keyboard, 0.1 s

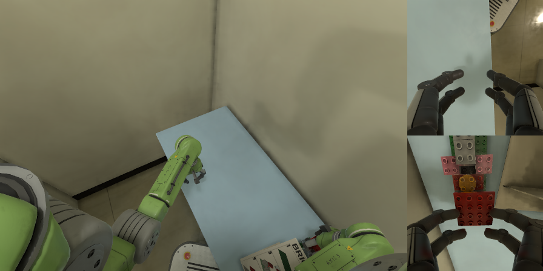R 417 803 77, -4 99 10, -90 1 -43, 47, tips 18 -32 131, 18 31 131, -18 23 129, -18 -23 129. L -54 809 344, 0 100 0, -94 0 -34, 40, tips 19 28 146, 18 -28 146, -18 -27 146, -18 28 146. Base. Camera 936, 0 81 58, 100 0 0

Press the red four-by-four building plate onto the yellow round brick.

R> d7 r1 s8 x15
